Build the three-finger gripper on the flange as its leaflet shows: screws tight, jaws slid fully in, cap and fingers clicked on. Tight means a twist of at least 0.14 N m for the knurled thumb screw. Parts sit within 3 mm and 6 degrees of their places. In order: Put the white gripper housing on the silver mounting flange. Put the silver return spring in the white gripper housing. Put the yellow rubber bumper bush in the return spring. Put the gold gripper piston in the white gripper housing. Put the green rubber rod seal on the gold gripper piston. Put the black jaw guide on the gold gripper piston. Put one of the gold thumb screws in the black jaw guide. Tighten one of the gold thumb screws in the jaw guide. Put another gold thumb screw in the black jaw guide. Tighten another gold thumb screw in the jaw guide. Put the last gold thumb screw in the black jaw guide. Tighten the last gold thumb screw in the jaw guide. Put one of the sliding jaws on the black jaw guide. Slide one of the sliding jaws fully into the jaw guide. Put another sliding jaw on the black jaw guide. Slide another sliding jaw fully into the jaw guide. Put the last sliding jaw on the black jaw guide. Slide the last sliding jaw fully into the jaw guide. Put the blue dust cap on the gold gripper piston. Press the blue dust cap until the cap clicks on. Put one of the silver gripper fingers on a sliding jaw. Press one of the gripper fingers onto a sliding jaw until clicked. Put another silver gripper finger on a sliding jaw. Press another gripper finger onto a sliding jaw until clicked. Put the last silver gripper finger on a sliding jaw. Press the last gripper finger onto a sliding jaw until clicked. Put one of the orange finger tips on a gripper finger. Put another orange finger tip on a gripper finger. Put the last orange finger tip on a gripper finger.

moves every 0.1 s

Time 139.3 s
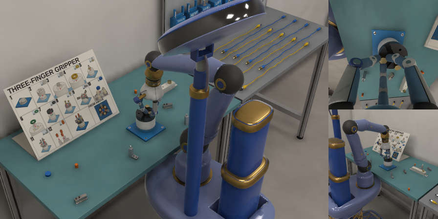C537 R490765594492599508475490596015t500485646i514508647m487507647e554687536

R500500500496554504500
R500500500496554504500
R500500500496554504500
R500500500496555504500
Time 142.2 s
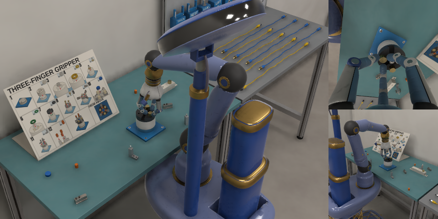C537 R490764594492599508427488567021t500482646i516509647m484509647e558688539

R500500500504446496500
R500500500504446496500
R500500500504446496500
R500500500504446496500
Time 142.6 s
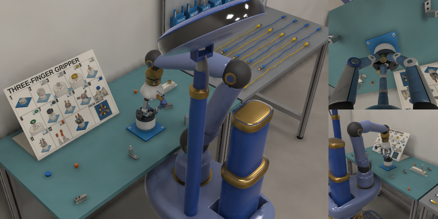C537 R490764594491599508401492491021t500482646i516509647m484509647e563689546

R500500500504446496500e513504521
R500500500504445496500
R500500500504445496500
R500500500504446496500
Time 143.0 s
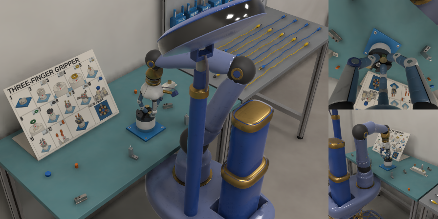C537 R490764593491599507439500421021t500482646i516509647m484509647e568691555

R500500500505446496500
R500500500505445496500
R500500500504445496500e511510531
R500500501504446496500
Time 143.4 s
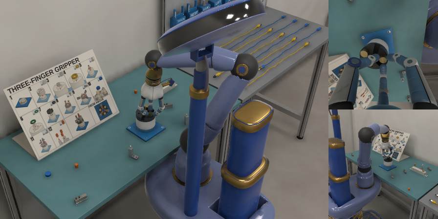C537 R489764593491599507517508402021t500482646i516509647m484509647e572694566

R500500501504446496500
R500500500504449497500t500502500i497499500m502499500
R500501500502468498500t500505500i495498500m504498500
R500503500501489499500
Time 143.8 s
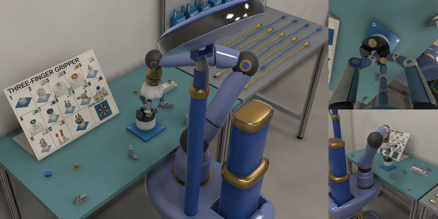C537 R490765594491599507575511435017t500484646i514508647m485509647e575699578

Rt500505500i495497500m502499500
R500501500500504500500t500502499i496498498m503498498
R500501500498524502500t500504498i493496496m506496497
R500501499496546503500
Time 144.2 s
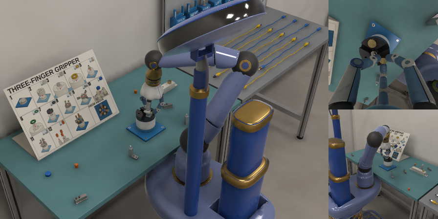C537 R489765594491599507566511426015t500485647i513507647m486508647e575698575

R500500499496556504500t500504498e492487468
R500500500496558504500i494498497m505497498
R500500500496557504500
R499500500495557504500
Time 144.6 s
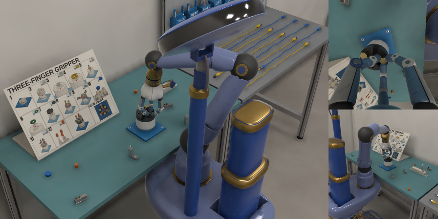C537 R490765593491599508487506401015t500485647i513507647m487508647e571692561

R500500500495557504500
R500500500496557504500
R500501500496558504500
R500501500496557505500
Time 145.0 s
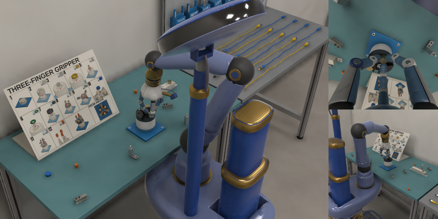C537 R490765594492599508416497446015t500485646i513507647m487508647e565689550

R500500500496556505500
R500500500495557504500e489497485
R499500501495558504500m505495497
R499500501496557504500
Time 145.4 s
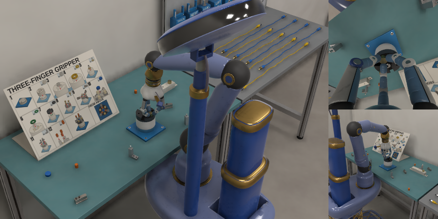C537 R490765594492599508402491518015t500486646i513507647m487509647e560688543

R500500500496557505500
R500500501496557505500
R500500501496557504500
R500500500495557504500
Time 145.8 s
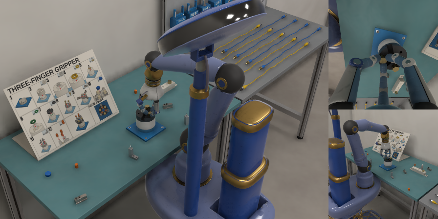C537 R490765594493599509460489591015t500485646i514506647m488509647e555687536

R500500500496557505500
R500501500496554504500i491501497m502493497
R500501500497534503500
R500500501499512501500
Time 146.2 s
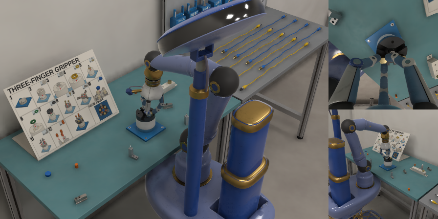C537 R489765594492599508530495595014t500485647i513505646m488510646e550687532

hold
hold
Rt500503498i495501498m502495498
Rt500501500i498500500m501498500
Rt500499500i501500500m499500500
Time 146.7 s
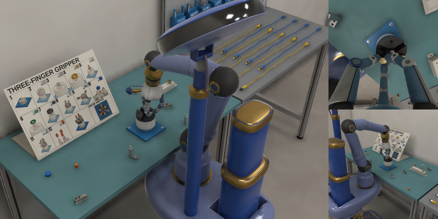C537 R490765594492599508532495595016t500484647i514505646m487510646e550687532

Rt500499500i501501500m499501500
Rt500498500i501502500m498501500
Ri501502500m498501500
hold
Ri501501500m500500499
Rm500499500
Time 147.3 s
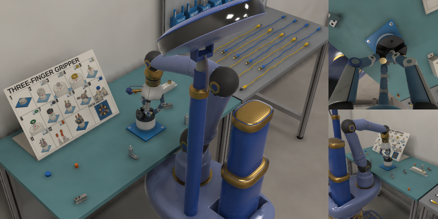C537 R490765594492599508532495595020t500482647i516507646m485511646e550687532

R499497501496500496500t500499500i501501500
R499495501493496492500i500502500m499499501
R499497501495478493500i500502500m499499500
R500499500498458498500
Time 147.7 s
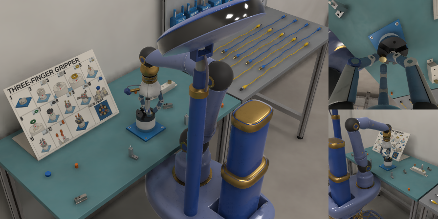C537 R490764594500600501509499600021t500481647i516509646m485510646e546685537

R500500500500448500500m499500500
R500500501500446500500
R500500500500446500500
R500500500500446500500
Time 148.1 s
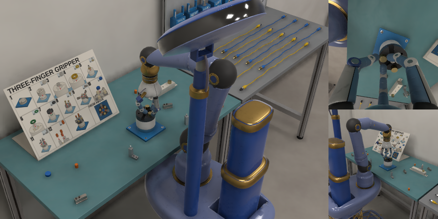C537 R490764594499600501434499575022t500481647i516509646m484510646e549685540

R500500500500446500500
R500500500500450500500e509501511
R500503500500469500500
R500506500500489500500t500504499i498499500m502498500
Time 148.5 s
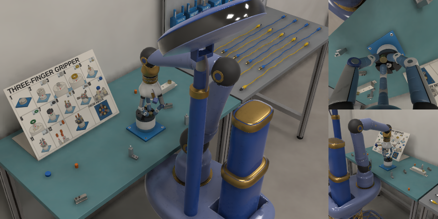C537 R490765594499600501404499527022t500481647i516509646m484510646e553686544

Rt500506499i496498500m504497500
R500501500t500506500i496498500
Rt500499500i495498500m504498500
Rt500505497i493496496m507496496
Rt500515492i481489488m518490488
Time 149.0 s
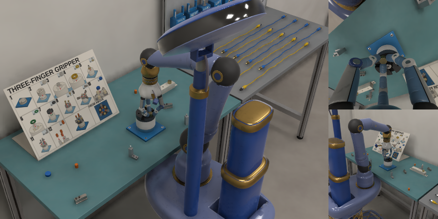C537 R489765594499600501404499526015t500484646i514507647m487507647e552686544

Rt500524486i472484478m527484479
Rt500524485i471483476m529484477
R500499500500502500500i471483477
R500499500500512500500t500523486
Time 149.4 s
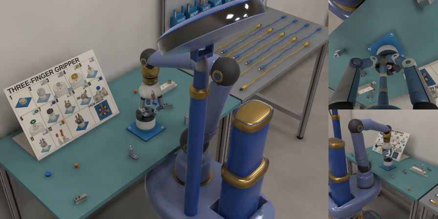C537 R490766594499600501405499530012t500486645i513507646m488507646e552686544

R500499500500522500500m528484478
R500499500500527500500
R500499500500528500500
R499499500500528500500i469487477m525481479
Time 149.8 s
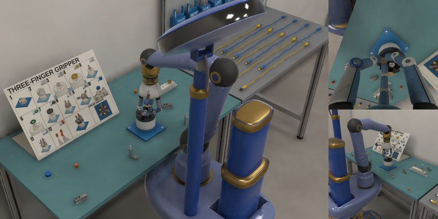C537 R490766594499600501424499565012t500486645i516503646m492510645e551685542

R499499500500526500500m522480480
R499499500500516500500
Ri467490477m521479480
hold
